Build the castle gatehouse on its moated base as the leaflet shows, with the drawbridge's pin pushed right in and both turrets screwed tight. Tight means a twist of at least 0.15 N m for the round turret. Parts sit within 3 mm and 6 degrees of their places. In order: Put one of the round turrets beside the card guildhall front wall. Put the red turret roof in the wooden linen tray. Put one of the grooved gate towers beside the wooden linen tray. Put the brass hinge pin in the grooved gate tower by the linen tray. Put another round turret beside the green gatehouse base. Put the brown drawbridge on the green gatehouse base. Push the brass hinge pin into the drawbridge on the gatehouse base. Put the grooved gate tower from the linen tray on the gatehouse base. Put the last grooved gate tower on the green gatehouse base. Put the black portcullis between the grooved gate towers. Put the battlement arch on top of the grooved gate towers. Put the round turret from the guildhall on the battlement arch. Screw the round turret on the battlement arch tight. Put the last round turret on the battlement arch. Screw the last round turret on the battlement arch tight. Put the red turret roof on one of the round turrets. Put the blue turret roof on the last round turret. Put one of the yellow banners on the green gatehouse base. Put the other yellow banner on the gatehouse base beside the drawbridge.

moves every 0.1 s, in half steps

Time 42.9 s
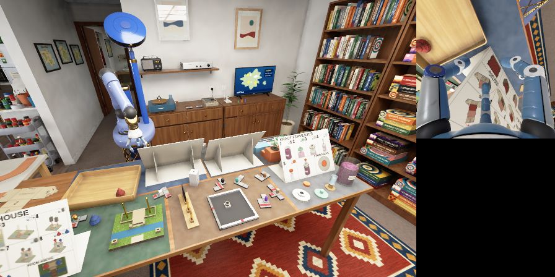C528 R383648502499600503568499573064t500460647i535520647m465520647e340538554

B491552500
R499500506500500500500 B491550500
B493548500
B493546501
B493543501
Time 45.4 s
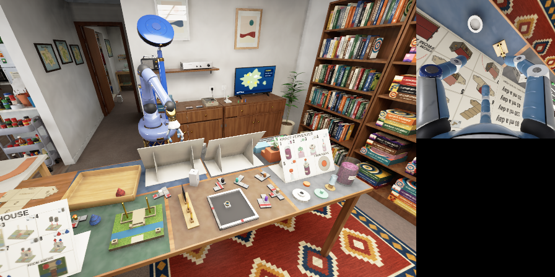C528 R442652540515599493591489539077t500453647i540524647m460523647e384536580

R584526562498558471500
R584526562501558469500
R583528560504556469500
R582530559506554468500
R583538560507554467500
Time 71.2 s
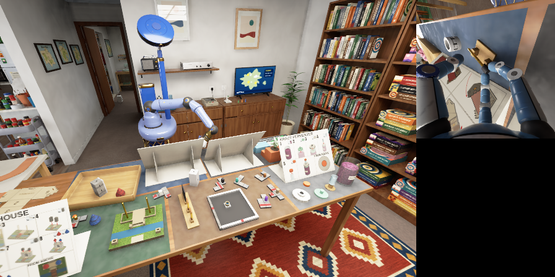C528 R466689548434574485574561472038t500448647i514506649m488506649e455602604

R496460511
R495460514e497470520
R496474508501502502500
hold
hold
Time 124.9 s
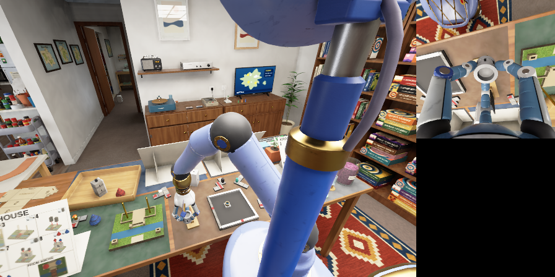C528 R470667378501600499410501543038t500474647i524514646m477513646e512545346

R428572487501504502500
R432578489500504503500
R447568493500504503500
R462550496
R480526497501502502500
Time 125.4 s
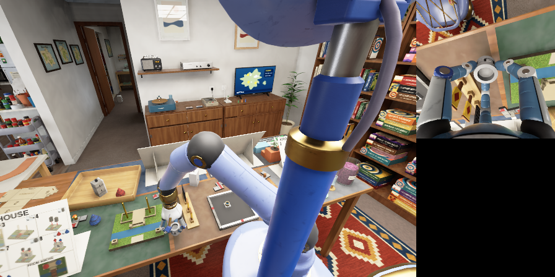C528 R457682375501600499411501545038t500474647i524514646m477513646e497558348

hold
R498502504t500508497i491493496m508496497
hold
hold
Ri490493496
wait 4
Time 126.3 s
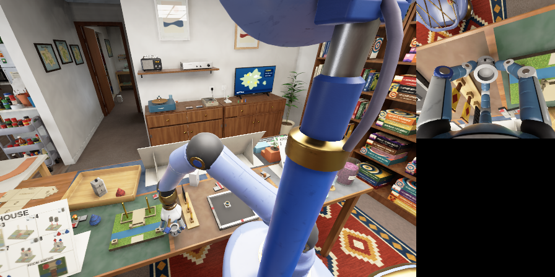C528 R456683375500600499411500546038t500474647i524514646m477514646e496559348

R501514504
R499526506
R499532506
R499530506
R499524506
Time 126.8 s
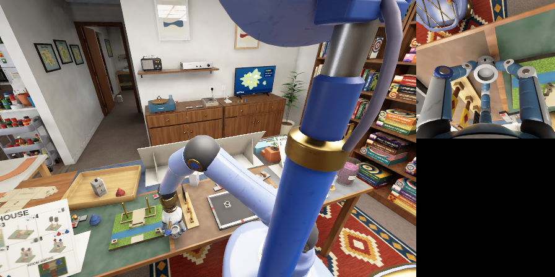C528 R456688376500600499411501546038t500474647i524514646m477514646e494562350

R500518503e495498476
R500514503e496496475
R498514501e499494478
R500510503e504492482
R500506503e506488481
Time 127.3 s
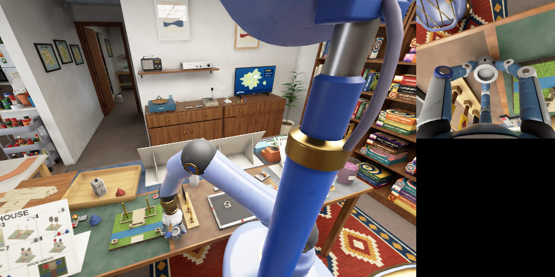C528 R456691376500600499411501546038t500473647i524514646m477514646e492564349

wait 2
Rt500504499i495496499m504498499
Rt500501500i499500500m500500501
Rt500499500i501500500m499500500
Rt500498500i501501500m499501500
Rt500498499i502501499m498501499
Rt500497500i502501500m498502500
Rt500491500i508504500m493504500
Rt500487500i512506500m488507500
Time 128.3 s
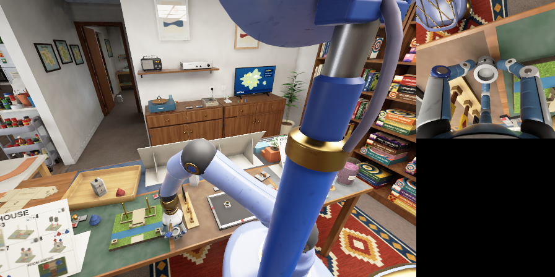C528 R456691376500600499411500546047t500468647i528516647m473516647e493564350

Rt500488500i510505500
hold
hold
hold
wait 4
R500496503
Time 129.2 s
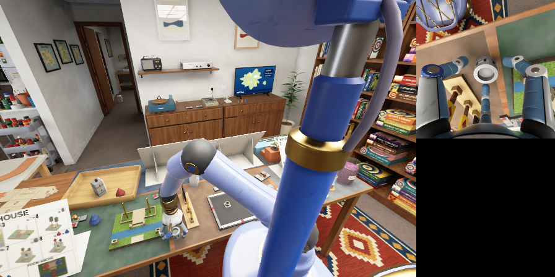C528 R456691376500600499411500546071t500457647i537521647m462522646e493564350

R500482503
R500464503
R500450503500500497500
R505448504501498494500
R515454506501494492500
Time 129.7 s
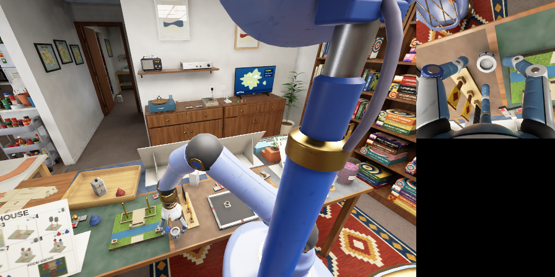C528 R457681376502600500411501545071t500457647i537521647m462522646e497559347

R530450510502490489500
R548436514502486486500
R562428516501482482500
R567434519500482480500
R571444521502480479500
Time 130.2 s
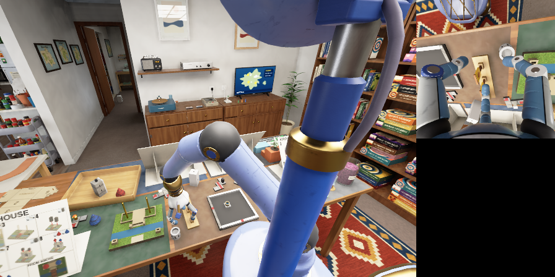C528 R470664379513599502406512533071t500457647i537521647m462522646e506549343

R576448521502480479500
R580450520499482478500
R582452523499482478500
R582454523499482478500e558464477
R582452523499482478500e559466475
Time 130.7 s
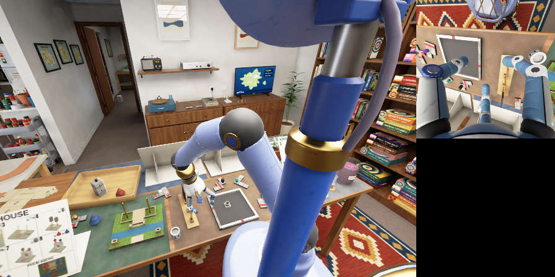C528 R491651385528596507405527517071t500456647i537521647m462522646e518540341

R581452521496482478500
R582452523496482478500
R582452523496484478500
R582452523496484478500
R582452523495484476500
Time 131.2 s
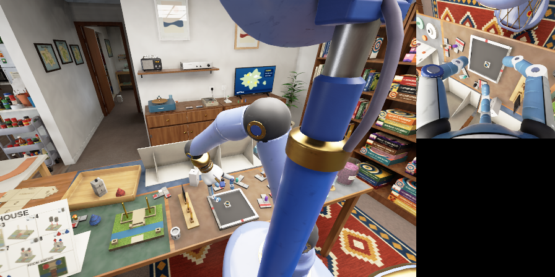C528 R514637390543590510410543501071t500456647i537521647m462522646e531535340

R582452523495484476500
R581452521495484476500
R582452523493484478500
R574460522494486479500
R558468517495488484500
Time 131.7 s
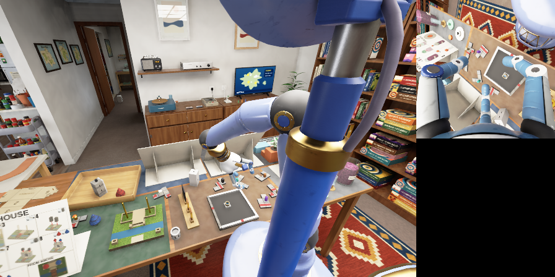C528 R535624395557581513420558486071t500456647i537521647m462522646e544531340

R534482512496492488500
R513494508
hold
hold
hold
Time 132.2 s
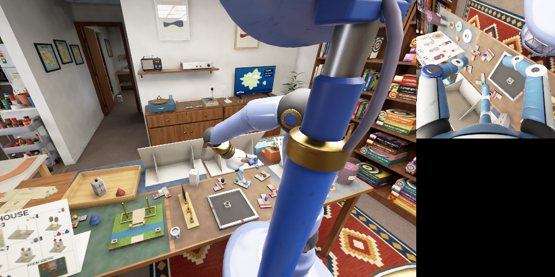C528 R540621396560579514423562482071t500456647i537521647m462522646e547531339

hold
B500502500
B500505500
B499507500
B499509500
B499511500
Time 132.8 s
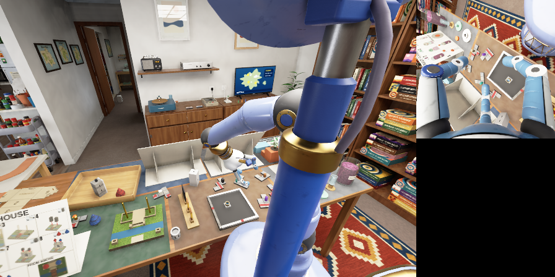C528 R538621395560579514423562482071t500456647i537521647m462522646e544531339

B499513500
B499516500
B498518500
B498520500
B498522500
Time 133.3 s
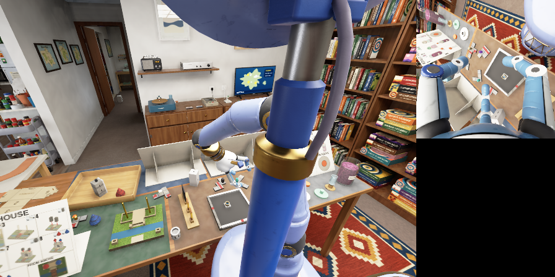C528 R529621393560579514423562482071t500456647i537521647m462522646e536531336

B498524500
B498527500
B498528500
B497531500
B497532500
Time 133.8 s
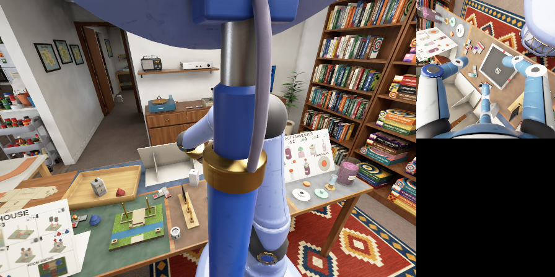C528 R516621389560579514423562482071t500456647i537521647m462522646e522531332

B497534500
B497535500
B497538500
B496540500
B496541500
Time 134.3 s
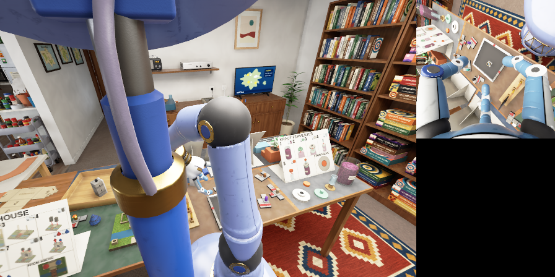C528 R497621384560579514423562482071t500456647i537521647m462522646e504531327

B496542500
B497543500
B496545500
B496546500
B496547500
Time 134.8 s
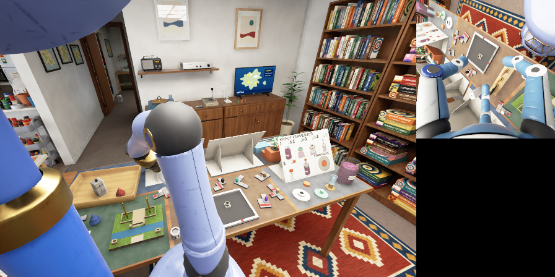C528 R476621377560579514423562482071t500456647i537521647m462522646e482531320

B496548500
B495549500
B495550500
B496550500
B496552500
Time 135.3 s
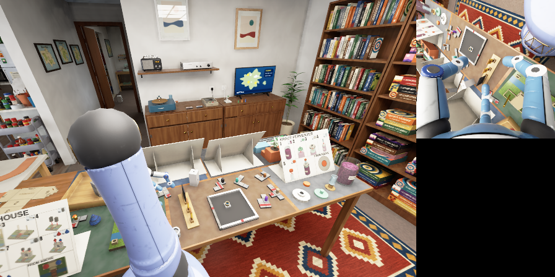C528 R451621369560579514423562482071t500456647i537521647m462522646e457531312

B495552500
B495553500
B496553500
R502502503 B496553499
B496552499
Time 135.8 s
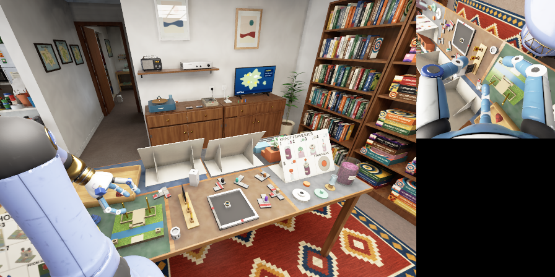C528 R421621363561578514424563482071t500456647i537521647m462522646e434530304

B495552500
B495553501
B495554500
B495553500
B495552500
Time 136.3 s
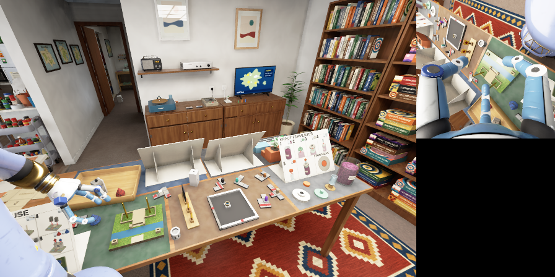C528 R398621353560579514423562483071t500456647i537521647m462522646e410530295

B495552500
B496551500
B496551500
B496550500
B495549500
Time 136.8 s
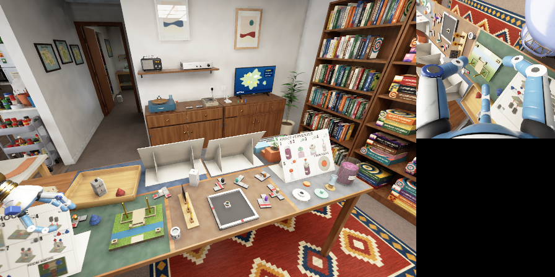C528 R372621346560578514423562483071t500456647i537521647m462522646e384530288

B495548500
B496546500
B496546500
B497544500
B497542500
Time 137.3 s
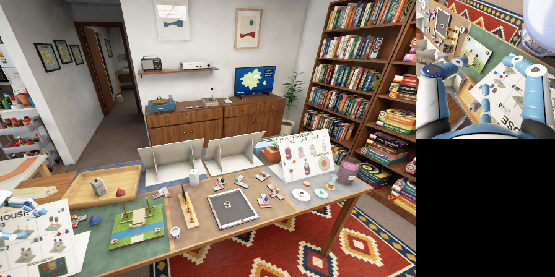C528 R351621341560579513423561482071t500456647i537521647m462522646e361530281

B496542501
B496541500
B497539499
B497537500
B496535500
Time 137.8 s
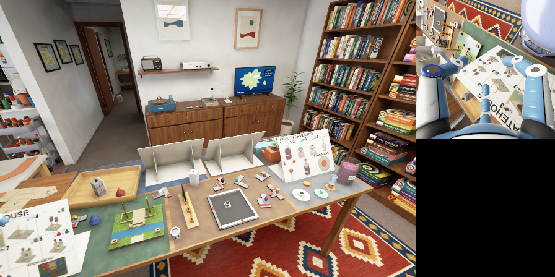C528 R328621333560578514423562482071t500456647i537521647m462522646e340530275

B497534500
B497532500
B497530500
B497528500
B498526500
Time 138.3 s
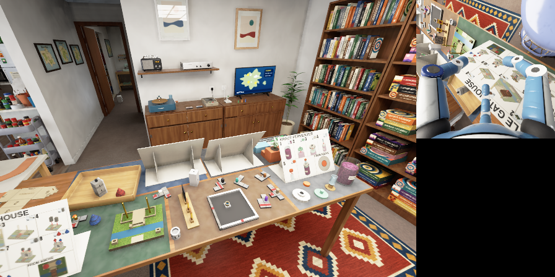C528 R313621328560579514423562482071t500456647i537521647m462522646e324530270

B498524500
B498522500
B498519500
B499517500
B499515500
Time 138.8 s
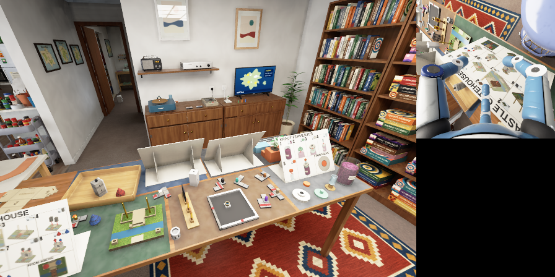C528 R303621325560579514423562482071t500456647i537521647m462522646e314530267

B499513500
B499510500
B499508500
B499506500
B500504500
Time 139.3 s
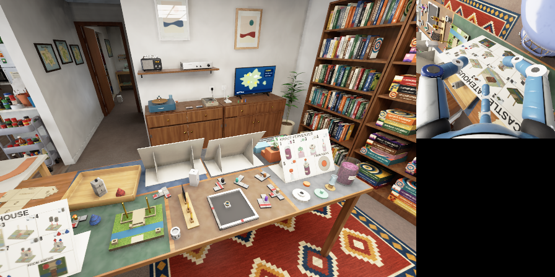C528 R298621324560579514423562482071t500456647i537521647m462522646e309530265

hold
hold
hold
hold
hold
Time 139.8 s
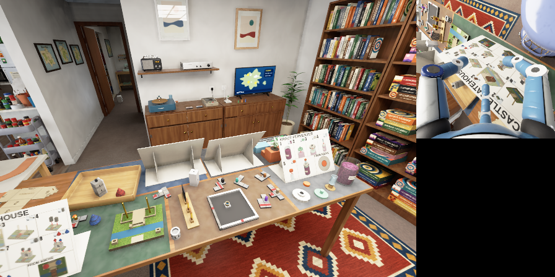C528 R297621324560579514423562482071t500456647i537521647m462522646e308530265

hold
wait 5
R500498497
R502496496
hold
hold
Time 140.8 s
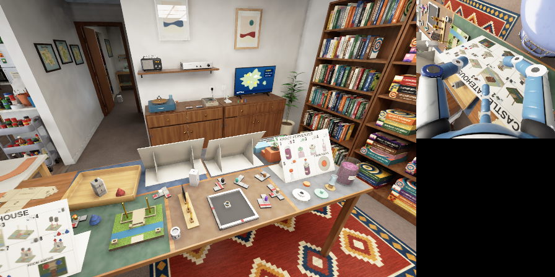C528 R297621323560579514423562482071t500456647i537521647m462522646e309530265

hold
R500478500
R497454502
R483442518
R464444535
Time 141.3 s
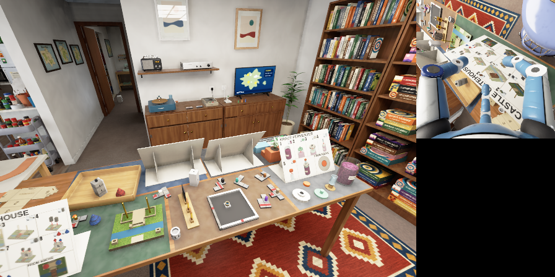C528 R295612325560579514423561482071t500456647i537521647m462522646e312530264

R445462549
R435480559
R426494568
R420498573
R417500575
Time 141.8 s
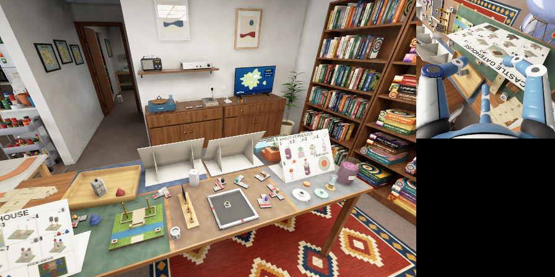C528 R277608342560579513423562482071t500456647i537521647m462522646e289535271

R418500577
R418500577503500500500
R418500574e417566555
R420504573
R423510571
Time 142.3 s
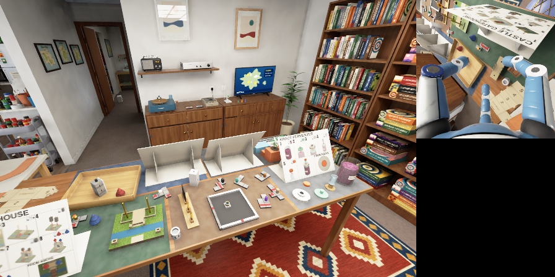C528 R255608361560579513423562483071t500456647i537521647m462522646e267551285

R435526559
R448544547
R464566532
R478584521
R490600510
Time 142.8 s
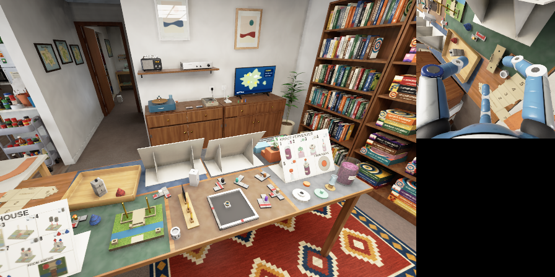C528 R245623370560579513423562483071t500456647i537521647m462522646e258567298

R498606504501498502500
R501610502
R500610500
R498610501e475540504
R498610501
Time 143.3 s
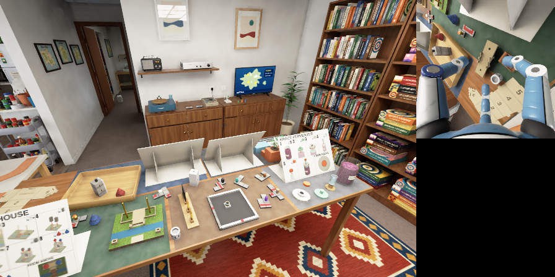C528 R245653371560579513423562483071t500456647i537521647m462522646e253576299

R500608500
R501604502501498502500
R500588500
R500564500
R500532500
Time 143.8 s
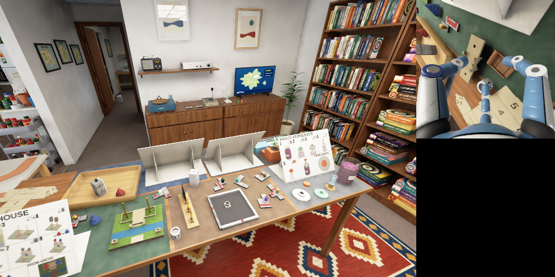C528 R245675370560579514423562483071t500456647i537521647m462522646e248588302

hold
hold
hold
R500500500
hold
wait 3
